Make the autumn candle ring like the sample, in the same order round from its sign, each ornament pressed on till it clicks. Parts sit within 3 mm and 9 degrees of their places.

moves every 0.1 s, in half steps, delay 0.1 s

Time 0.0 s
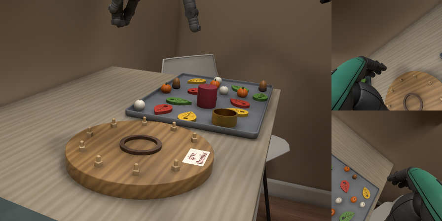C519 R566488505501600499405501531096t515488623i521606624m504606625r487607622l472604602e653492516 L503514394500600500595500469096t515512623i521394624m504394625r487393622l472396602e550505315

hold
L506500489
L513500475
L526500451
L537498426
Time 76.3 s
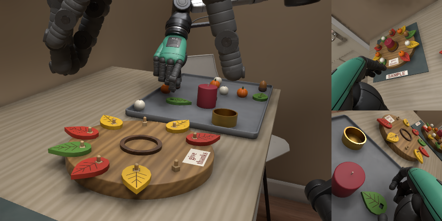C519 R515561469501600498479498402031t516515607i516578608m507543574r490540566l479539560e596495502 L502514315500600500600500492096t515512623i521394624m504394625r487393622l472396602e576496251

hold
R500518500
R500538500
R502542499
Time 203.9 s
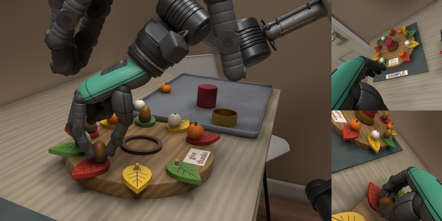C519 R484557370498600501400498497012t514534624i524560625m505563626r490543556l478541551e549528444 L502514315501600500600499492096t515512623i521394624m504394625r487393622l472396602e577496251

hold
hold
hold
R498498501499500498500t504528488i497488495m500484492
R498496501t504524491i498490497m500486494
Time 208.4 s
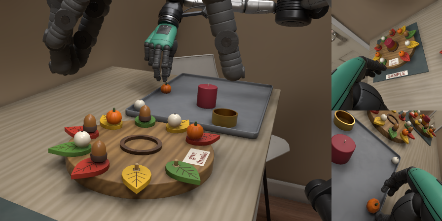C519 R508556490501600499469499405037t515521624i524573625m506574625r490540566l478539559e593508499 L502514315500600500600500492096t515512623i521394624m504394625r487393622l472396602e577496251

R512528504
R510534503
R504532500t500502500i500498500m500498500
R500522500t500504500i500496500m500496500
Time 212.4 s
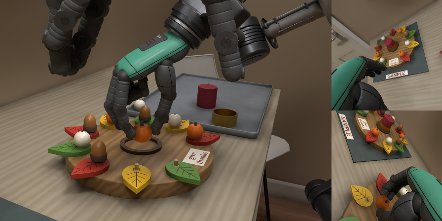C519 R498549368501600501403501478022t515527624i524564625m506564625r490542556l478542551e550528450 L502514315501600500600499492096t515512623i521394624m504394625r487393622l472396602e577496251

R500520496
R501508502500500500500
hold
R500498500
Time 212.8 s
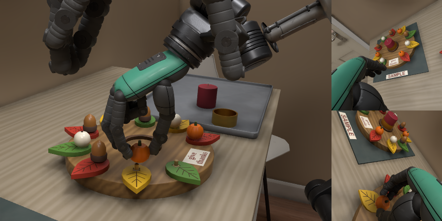C519 R498554365501600500402501480022t515527624i524564625m506564625r490542556l478542551e551530447 L502514316500600500600500492096t515512623i521394624m504394625r487393622l472396602e577496251

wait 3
R500498500
hold
R500498500
hold
hold
R500502500499500503500
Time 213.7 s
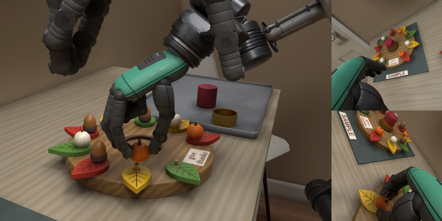C519 R498554365501600500402501480022t515527624i524564625m506564625r490542556l478542551e551530447 L502514315500600500600500492096t515512623i521394624m504394625r487393622l472396602e577496251

R498506501497500508500
R498508501497500508500
R500510500
R502510499
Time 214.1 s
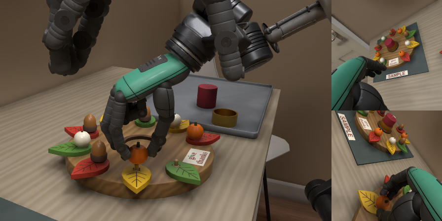C519 R497555365497600499402497480022t515527624i524564625m506564625r490542556l478542551e552531449 L502514315500600500600500492096t515512623i521394624m504394625r487393622l472396602e577496251

hold
hold
hold
hold
hold
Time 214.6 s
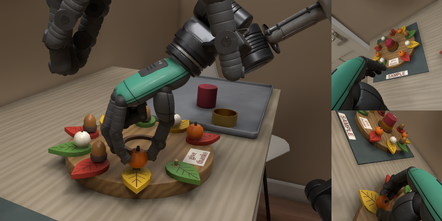C519 R498556365497600499402497480022t515527624i524564625m506564625r490542556l478542551e552531449 L502514315500600500600500492096t515512623i521394624m504394625r487393622l472396602e577496251

R500502500t501522493i498488496m500490495
R500506500t502530488i498484494m500486493
R500510500t503531488
R503510501t504531488i498484494m499485494
R503510501
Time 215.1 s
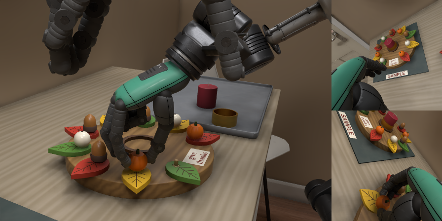C519 R498557365497600499402497480020t514528624i524563625m507564625r490542556l478542551e553532449 L502514315500600500600500492096t515512623i521394624m504394625r487393622l472396602e577496251

R504514500r500501500
R504518500
R505522502
R507526501
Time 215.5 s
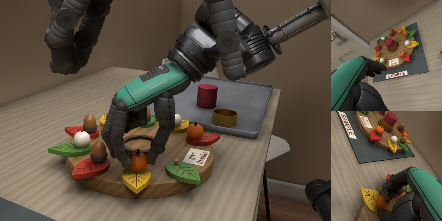C519 R498558365496600498402496480020t514529624i525563625m506564625r490543556l478542551e553532449 L502514316500600500600500492096t515512623i521394624m504394625r487393622l472396602e577496251

R499500498
R497498499501500497500
hold
hold
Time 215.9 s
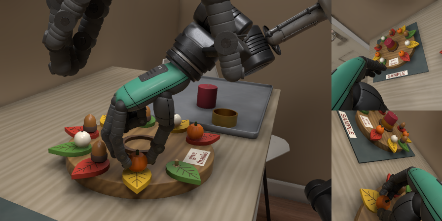C519 R498558365497600498402497480020t514529624i525563625m506564625r490543556l478542551e553532449 L502514315501600500600499492096t515512623i521394624m504394625r487393622l472396602e577496251

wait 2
R500498500t504529489i497486495m499485493
R500494500t504525491i497488496m499487494
Rt504523492m500488495
Rt503521494i498489497m500489496
Rt503520494i498490497m500490496
Rt503519494
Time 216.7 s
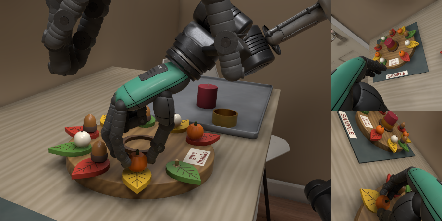C519 R498557365497600498402497480021t514528624i524564625m506565626r490543556l478542551e553532449 L502514315500600500600500492096t515512623i521394624m504394625r487393622l472396602e577496251

R499496498500500500500t502514496i499493498m500493497
R500496500t501505499i500497499m500497499
Rt500499500i500501500m500501500
R499484503t500499500
R499468509500496500500
R498460533500488500500i500501500m500501500
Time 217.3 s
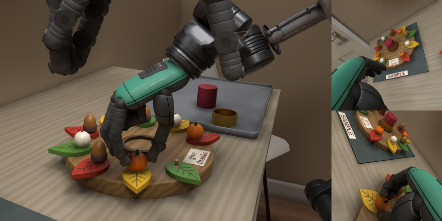C519 R497556365497600498402497480024t514526624i524565625m506566626r490543556l478542551e552531449 L502514315500600500600500492096t515512623i521394624m504394625r487393622l472396602e577496251

R498460557502480499500t501495500i500506500m500506500r500500503l500500502
R497470581501472497500i500506500r500498506l500499503
R494482596501466497500r500499503l501497504
R494492602499464498500r500498505l501498505
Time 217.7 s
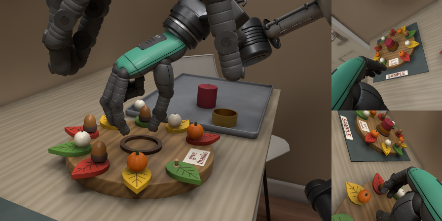C519 R497548376498600499406497467032t514523624i524570625m506570626r490542559l478541553e555528459 L502514315500600500600500492096t515512623i521394624m504394625r487393622l472396602e577496251

R494496602499466498500r500499505l500500503
R494500602502466499500r500498503l500500503
R492504601502464499500r500500502
R492508601501464497500t500501500
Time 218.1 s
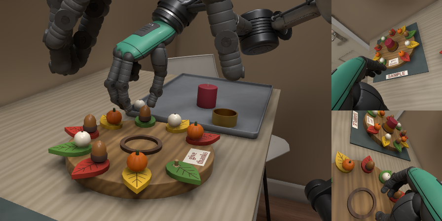C519 R496547398499600498418498443035t515522624i524571625m506571626r490540565l478540558e565523478 L502514315500600500600500492096t515512623i521394624m504394625r487393622l472396602e577496251

R494508602501464497500r500500501l501500501
R494512602502464499500
R494512600502464499500l500500501
R494514600502464499500
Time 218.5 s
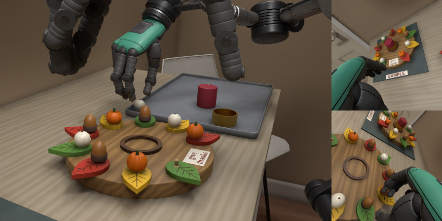C519 R494549420500600498436499423034t515523624i524571625m506571626r490540566l479539559e575518488 L502514315500600500600500492096t515512623i521394624m504394625r487393622l472396602e577496251

R494518600502464499500
R495522597502466499500
R495524588502468499500e499492503
R496526564502476499500
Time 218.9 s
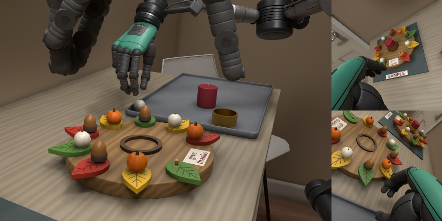C519 R493552441501600499458499409034t515523624i524571625m506571626r490540566l478539560e578516491 L502514315500600500600500492096t515512623i521394624m504394625r487393622l472396602e577496251

R498522538503486501500
R500514515
R500504504500498500500
hold
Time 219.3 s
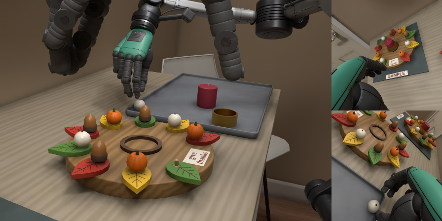C519 R492556450501600499469499405034t515523624i524571625m506571626r490540566l478539560e578516491 L502514315500600500600500492096t515512623i521394624m504394625r487393622l472396602e577496251

hold
R507514501
R512530504
R508536503
